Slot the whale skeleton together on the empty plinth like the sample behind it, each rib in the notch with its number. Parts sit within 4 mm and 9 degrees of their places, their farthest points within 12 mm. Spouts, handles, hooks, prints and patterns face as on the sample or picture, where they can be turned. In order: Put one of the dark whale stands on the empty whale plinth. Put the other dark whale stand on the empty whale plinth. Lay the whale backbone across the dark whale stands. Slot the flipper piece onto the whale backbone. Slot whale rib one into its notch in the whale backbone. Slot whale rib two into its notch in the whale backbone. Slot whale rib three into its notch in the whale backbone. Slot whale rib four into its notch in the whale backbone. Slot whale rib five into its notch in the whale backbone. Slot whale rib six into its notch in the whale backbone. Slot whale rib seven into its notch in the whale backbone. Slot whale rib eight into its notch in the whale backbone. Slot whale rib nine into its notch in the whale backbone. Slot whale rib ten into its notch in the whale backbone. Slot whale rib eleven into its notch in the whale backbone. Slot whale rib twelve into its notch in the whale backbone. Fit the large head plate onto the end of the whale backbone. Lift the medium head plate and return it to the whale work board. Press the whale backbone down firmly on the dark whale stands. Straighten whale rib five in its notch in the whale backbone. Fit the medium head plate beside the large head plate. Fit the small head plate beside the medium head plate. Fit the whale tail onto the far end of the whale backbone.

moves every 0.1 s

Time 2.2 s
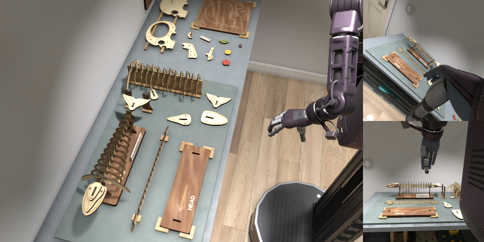C554 R576727398500600500403500525081t513490603i518589604m503590605r489590602l476588586e609649451

hold
Rm500499500
R500500499i498500500m500484499r500491501l500498501
Ri496500500m500463488r500464495l502480506
Ri496500500m501452468r502446473l505455497
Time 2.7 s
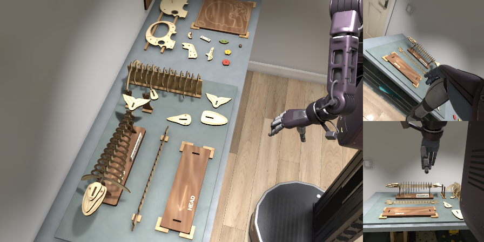C554 R576727398500600500403500525074t513490603i515589604m503564600r489568602l477577590e609649451

Ri497500500m502463463r502455456l506448474
Rm502482472l504465460
hold
Rm500498494l500499486
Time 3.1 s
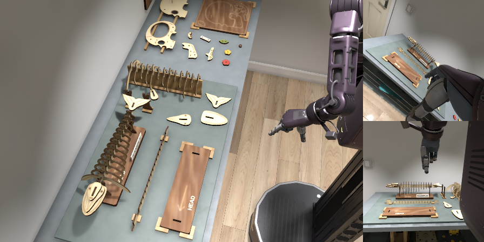C554 R576727398500600500403500525061t513490603i513589604m505536567r491533560l482532553e609649451

Rm500500496r500500498l501500498
Rm500500496r500501497l500500498 B501499503
Rr500501497 B503496512
R500500500m500500499 B507492524
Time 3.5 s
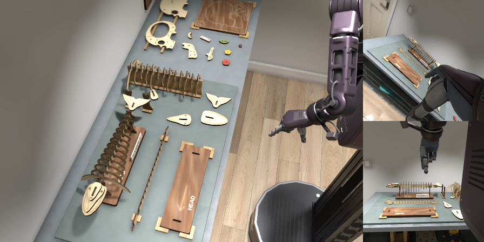C554 R576727397500600500403500522061t513489603i513589604m505536562r491534557l482532551e608649451

B510488536
Rr500500499 B514485547
B516482556
B519479565
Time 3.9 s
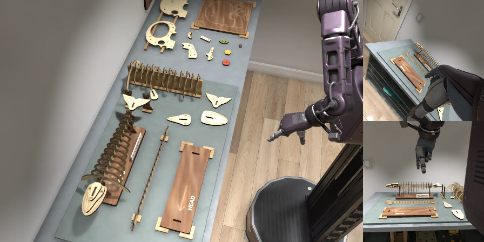C554 R575727394500600500400500508061t513489603i513589604m505536562r491534556l482532551e599649451

B521477571
B523476577
B524475579
B524475580
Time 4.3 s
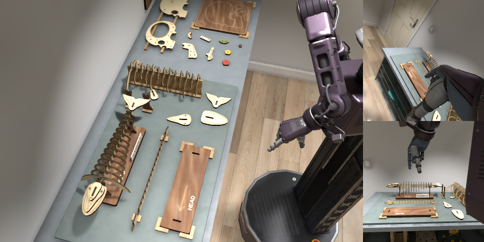C554 R573727388500600500401500486061t513489603i513589604m505536562r491534556l482532550e585649449

B524475579
B523476577
B521477573
B519480566
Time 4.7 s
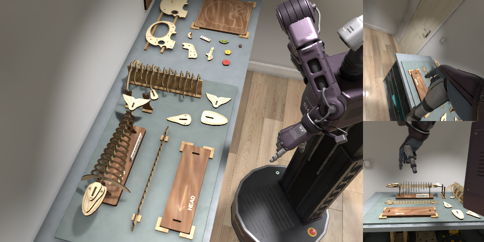C554 R573727381500600500407500464061t513489603i513589604m505536562r491534556l482532550e571649443

B517482558
B515484549
B511487539
B508491528
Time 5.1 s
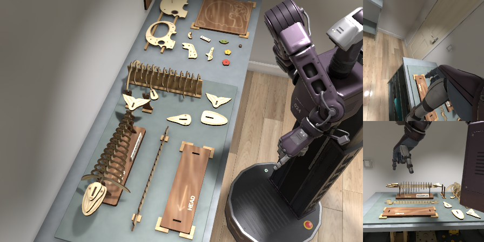C554 R574728377500600500412500452061t513489603i513589604m505536562r491534556l482532550e563649438

B504495515
hold
hold
hold
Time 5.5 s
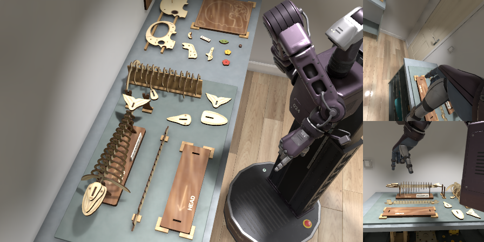C554 R575727377500600500413500450061t513489603i513589604m505536562r491534556l482532550e561649437

hold
hold
R495502504500501500500t500504501i500496501e490504501
R492503508t500509499i499490498e482507503
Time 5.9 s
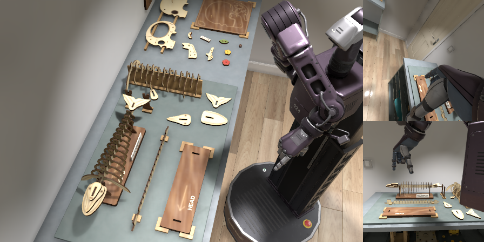C554 R574728378500600500413500451058t513491604i513586605m505536562r491534556l482532550e560650437

R493502506500501500500t500511497i500488495e486505502
Rt500513490i500486487e495502501
Rt500512487i500489488
Rt500509493i500496497
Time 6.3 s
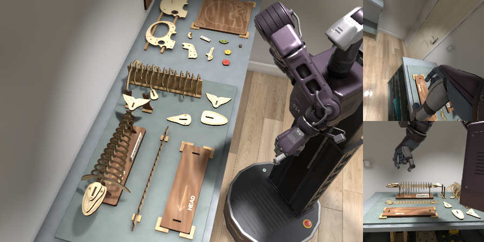C554 R572728379500600500413500452033t513507594i513569593m505536562r491534556l482532550e557651438

Rt500507498i501495499m500500499r500500499l501501499
Rt500502498i500501500m500501500r500499500l501500500
Rt500504499i501495497m500500499r500500499l500500499
Rt500509497i501491496m500500497r500500497l500500498
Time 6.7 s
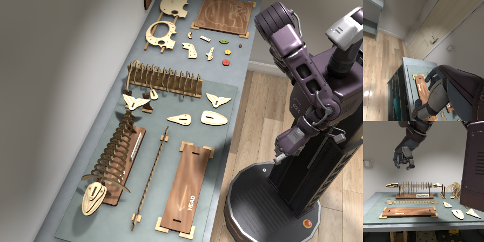C554 R572728379500600500413500452027t513512592i513566592m505537562r491534555l482533550e557651438

Rt500499500i500501500m500500501r500501500l500501500
R501500500t500497499i499503500r500500501l500500501e495504498
Re485511495
Re479516493
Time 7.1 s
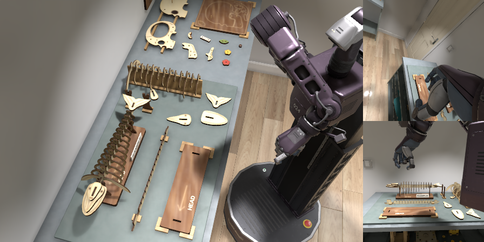C554 R572728379500600500413500452028t513511591i513567592m505537563r492534555l482533550e554653437

Rt500499499e479518492
hold
hold
hold
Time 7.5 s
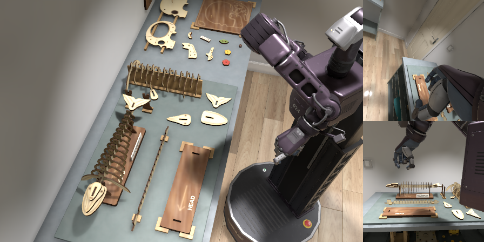C554 R572728379500600500413500452029t513511590i513567592m505537563r492534555l482533550e549658435

hold
hold
hold
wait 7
R488505511499502500500e498494513
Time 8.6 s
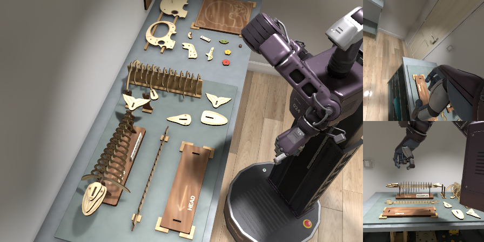C554 R572728379500600500413500452029t513511590i513567592m505537563r492534555l482533550e549658435

R475509523498504500500e498487527
R467511532498506500500e501482536
R464511535499506500500e498486537
R463512535499506500500e487496536
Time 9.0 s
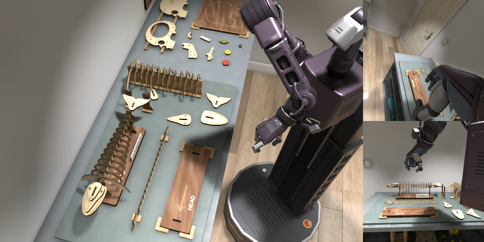C554 R558733392500600497409499459029t513511590i513567592m505537563r492534555l482533550e548652448

R463512535498506500500e479505536
R462513535498507500500e476510538
R462513534499507500500e477513539
R470510526500506500500e482512531
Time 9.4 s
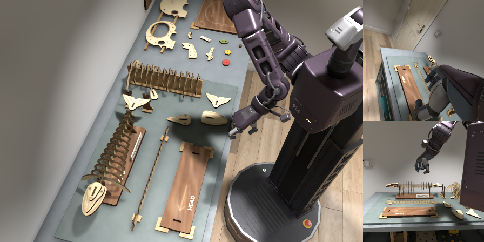C554 R542739407501600494405499468029t513511590i513567592m505537563r492534555l482533550e538656464

R485504512500503500500e492506515
hold
hold
hold
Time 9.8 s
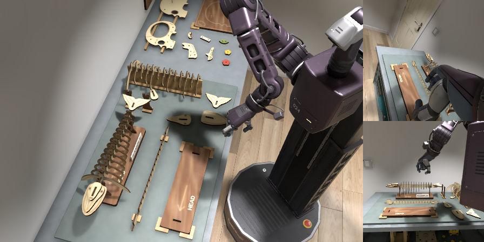C554 R540739408501600494405499469029t513511590i513567592m505537563r492534555l482533550e536657468

hold
hold
R499499497499500499500
R494497490497499497500e492508506
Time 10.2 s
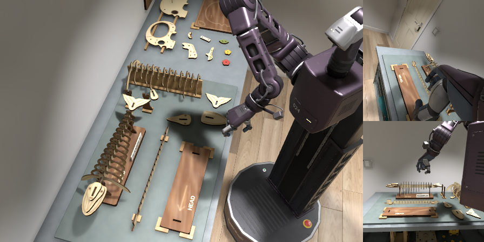C554 R539739408502600493405499469029t513511590i513567592m505537563r492534555l482533550e536657468

R485493482494499495500e484517513
R472490477491500493500e477526520
R456487477488501491500e473536528
R438487484486503492500e472544535
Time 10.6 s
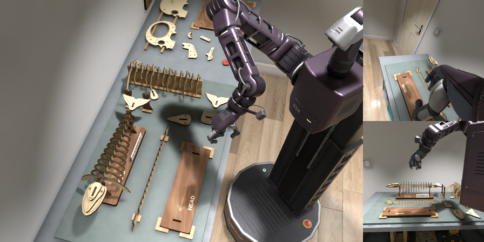C554 R525734398513597479405506469029t513511590i513567592m505537563r492534555l482533550e528667476

R418490499485507494500e475552542
R400499521486511496500e482556548
R387512550489514498500e491558552
R385527581494518501500e501557554
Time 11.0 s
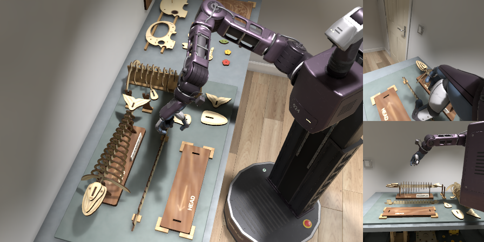C554 R482736411513591461402507483029t513511590i513567592m505537563r492534555l482533550e520690495

R396539608499520503500e511551553
R415546628505521504500e519545551
R438547637509521504500
R461543634512519503500
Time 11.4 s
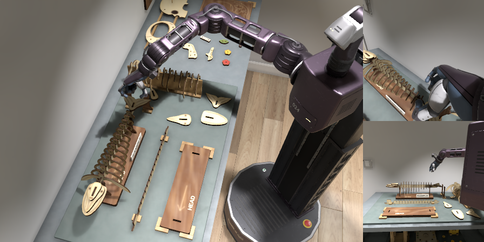C554 R449755464499594466401504513029t513511590i513567592m505537563r492534555l482533550e526708515

R481533615512515502500
R494523588510511501500
R500513553507507501500
R501505524
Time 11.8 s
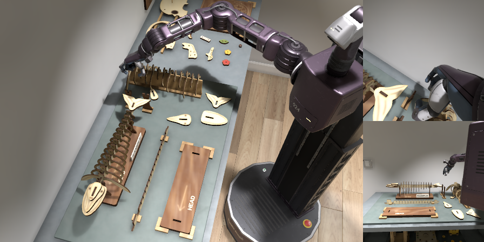C554 R446763495494597477403500526029t513511590i513567592m505537563r492534555l482533550e534713525

hold
hold
hold
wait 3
R502498498
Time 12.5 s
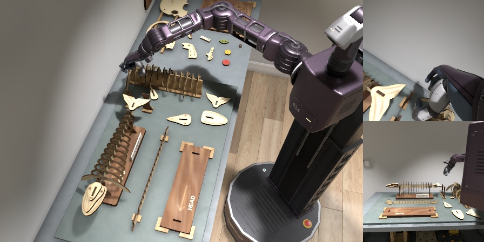C554 R446764497494597478404500526029t513511590i513567592m505537563r492534555l482533550e535713525

hold
hold
hold
R500504499
R498510499
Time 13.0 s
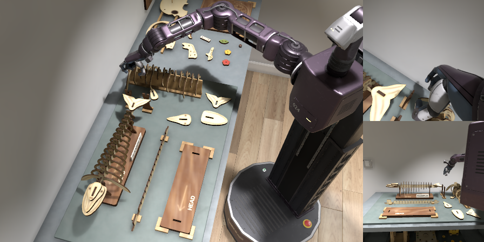C554 R446764497494597478404500526029t513511590i513567592m505537563r492534555l482533550e535713525

R497516499
R495520499
R495522499
R495522500
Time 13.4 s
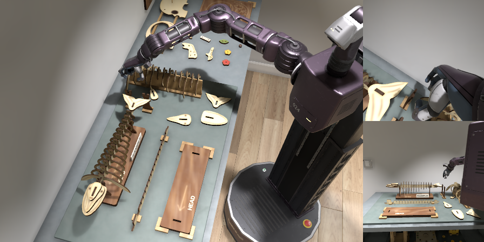C554 R444772497494597478404500526029t513511590i513567592m505537563r492534555l482533550e532715522

R495522500
R495522499
R495523499
R495523500
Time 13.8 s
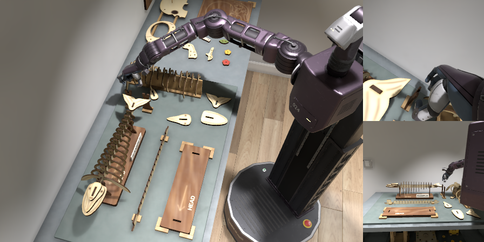C554 R442782497494597478403500526029t513511590i513567592m505537563r492534555l482533550e529718518

R495522499
R495521499
R496517500
R498512500
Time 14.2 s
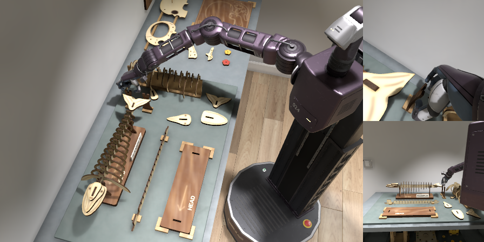C554 R439791497494597478404500526029t513511590i513567592m505537563r492534555l482533550e526722513

R500506499
hold
hold
hold
R501498500t501505500i501495500
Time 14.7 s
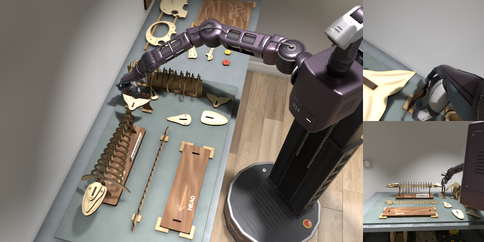C554 R439793497494597478404500526029t513511590i513567592m505537563r492534555l482533550e525723512

R500498501
Ri501495500
Rt500503500i500495500
Ri501495500
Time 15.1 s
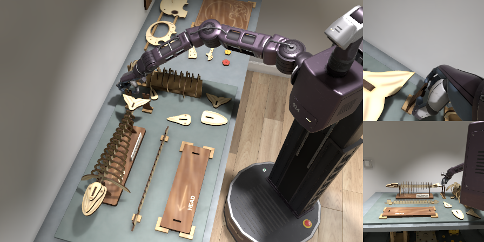C554 R438792497494597478404500526021t514516590i514562592m505537563r492534555l482533550e525723512

Ri501495500
Rt500496500i501495500
R502498499i500495500
R502493500t500503499i500498499m500500499
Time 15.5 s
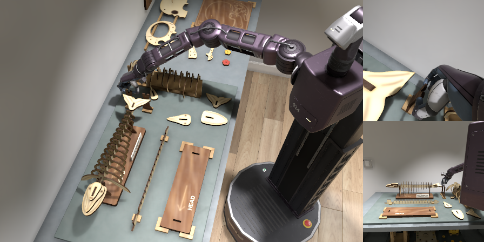C554 R438792497494597478404500526020t514514591i515556592m505537563r492534555l482533550e525723512

R503486502t501511498i501494497m500500497r500500498l501500498
R511478506t501516496i502490494
R521473508t501514496i502488493m500500497r500500497
R536478503t501514496i503486493m500500497l501500498
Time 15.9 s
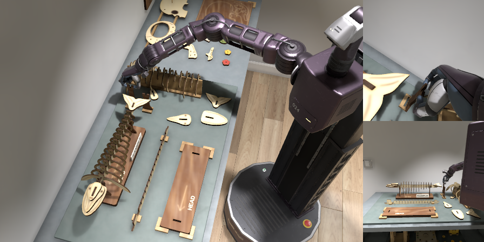C554 R442785500494597479404500526016t514518590i514556591m505537560r492534554l482533548e529719519

R547486495i503485493r500500498
R552492488m500500497r500500498l501500498
R554495485r500500498l500500498
R554496485
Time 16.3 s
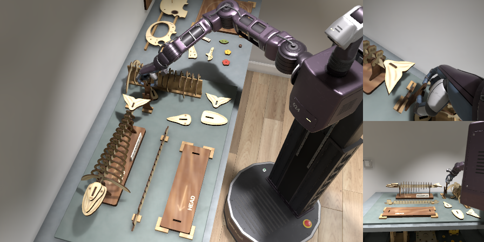C554 R462780496493597479404499527015t514519591i516557592m505537556r492534551l483533546e543716532

R553496485m500500498r500500498l500500498
R553496484e529500516
R552496482e526501513
R548496475499500499500m500501498r500501498l500501499e517502508
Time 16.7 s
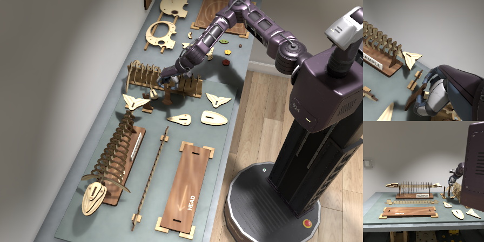C554 R484778490493597479404499527015t514519591i516557592m505537555r492533549l482533545e555716539

R542497467498500499500
R530499457498500499500
R519499450497499499500
R508500446497499500500
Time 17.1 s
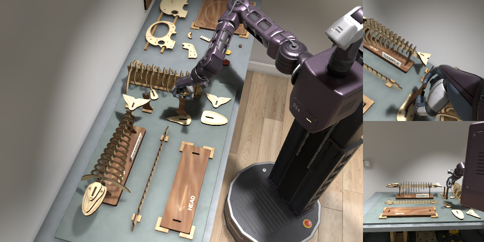C554 R497777474493597475404500527016t514519591i516557592m505538553r492534548l482534544e551716537

R500501446497500500500
R496500446496500500500
R495500446496500501500e458501460
R495500446497500501500
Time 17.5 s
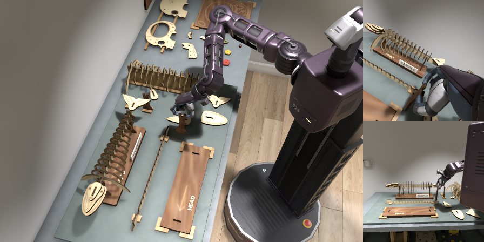C554 R496777451492595470404500527016t514519591i516557592m505538553r492534548l482534544e533718523

R495499446497500501500
R496500446496500501500
R496501447495500501500e476504455
R498502447495500501500e478497451
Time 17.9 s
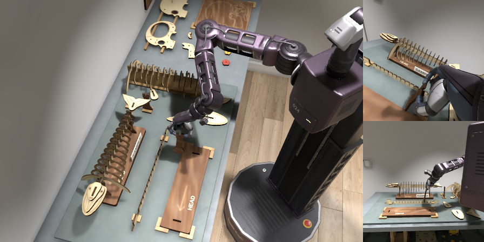C554 R493777429491593465404501527016t514519591i516557592m505538553r492534548l482534544e519719503

R499503447494500502500e481492448
R500504447494499502500e486496450
R501505448493499502500e491505454
R502506448493500502500e494509455
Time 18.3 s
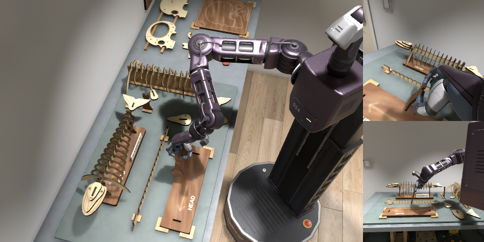C554 R492779406489590458404501526016t514519591i516557592m505538553r492534548l482534544e513717482

R503506448493500502500e497513457
R502505448493500502500e500512458
R502507448493500502500e503514458
R503509452494500502500t502513495r500501499l500501499e506515458
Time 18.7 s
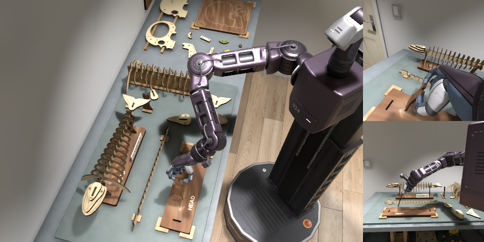C554 R493782384487585449404501526016t514519591i516557592m505538553r492534548l482534544e513723463

R504511457496500502500e508515461
R502509470
R502506482
R502502492
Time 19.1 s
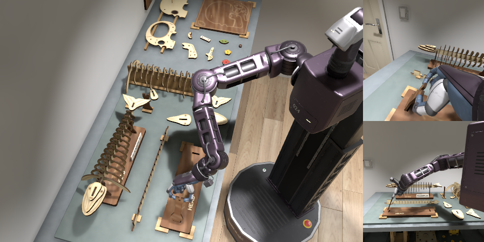C554 R493786371486583446404500527016t515519591i516557592m505538553r492535547l482535543e515727451

hold
R501500500
hold
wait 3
R502499501
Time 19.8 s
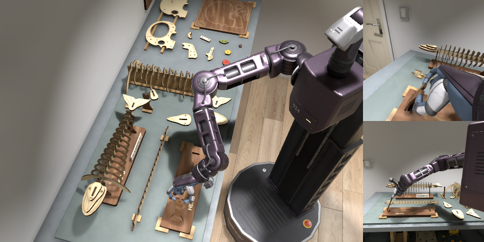C554 R493786370486583446404500526016t515519591i516557592m505538553r492535547l482535543e516728451

hold
R501499500
hold
hold
R501503501501501498500
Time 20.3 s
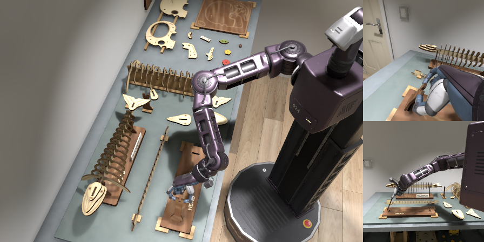C554 R493786370486583446404501527016t515519591i516557592m505538553r492535547l482535543e515728451

R500506503502501497500
R500506502502501498500
R501505501
R502504500
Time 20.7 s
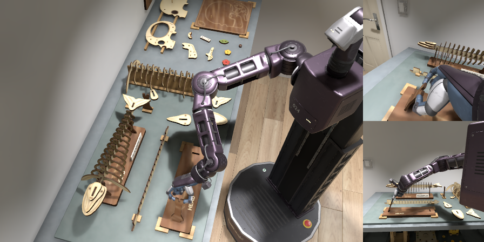C554 R493789371487585448404503528016t515519591i516557592m505538553r492535547l482535543e516729451

R502504500
hold
Ri501486493r499501500
hold
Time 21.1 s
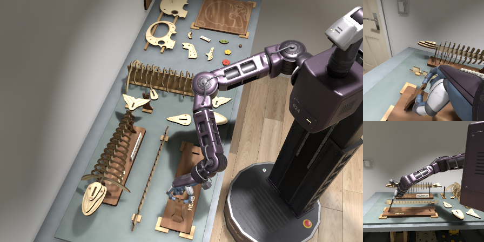C554 R493790372487584448404503528016t516519591i516557592m505538553r492536547l482535543e516729451

hold
R501499499501499500500
R501498499502499500500
R501498500502499500500
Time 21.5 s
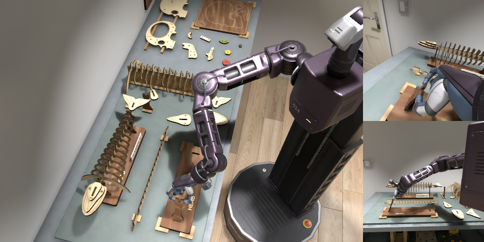C554 R493790371488585449404502527016t516519591i516557592m505538553r491536547l482535543e516729451

R502499500502500500500
R501498500503500499500i501485492
R501498498505500499500
R499497493508500498500
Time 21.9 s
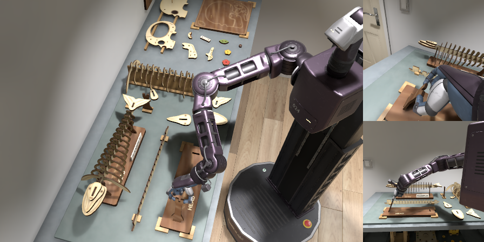C554 R493790371489588454404502527016t515519591i514557592m505538553r491536547l482535543e516728449

R498496488512500497500i502486493e506489475
R498496485515500496500e510488467
R498497484516500496500e513488465
R497498484516501496500e518489461
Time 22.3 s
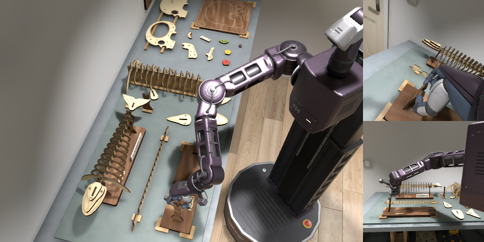C554 R491788366495596474404502527016t515519591i514557592m505538553r491536547l482535543e520724437

R498499485515501496500
R499502490509500498500
R501505496
hold
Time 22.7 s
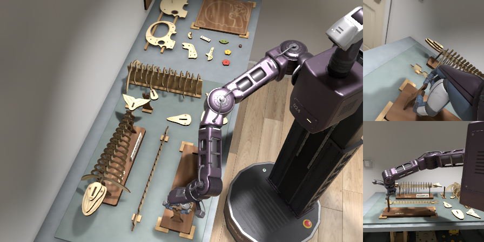C554 R491789363497599485404501527016t515519591i514557592m505538553r491536547l482535543e525723427

hold
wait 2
R500502500t500507498i501492498
R500501499t500500501i500499500
Rt500498500i500502500
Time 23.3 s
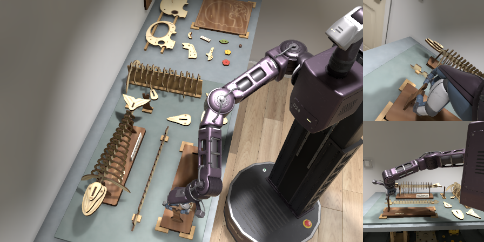C554 R491789363497599485404502527016t515519591i514557592m505538553r491536547l482535543e526723427

R501500500t499495500i499504500
R501496501t499493500i499507499m500499502r500500501l500500501
R502492501t498495499i499506499m500499505r500499504l501498502e498491501
R502490501t499499499m500498506r500499503l500498504e498489501
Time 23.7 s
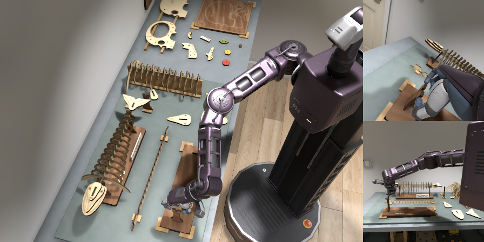C554 R491788363497599484404502528025t514513591i513564592m505537555r491536548l482534544e525722427

R502490500i500501500m500499506r500498505l500499503e499489501
Rt500502500m500500505r500500503l500500502e500493500
Ri500499500r500501503l500501503
Rr500500502
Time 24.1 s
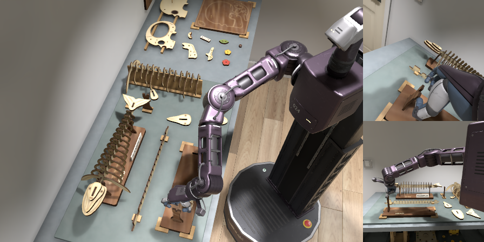C554 R491785363497599484404502528024t513514591i513565591m505536562r491535553l482533547e525719427

Rl501500501
R502499500t501505500i501494500r500499502l501499502
R502497500t501511500i501488500
R502496499i501488500
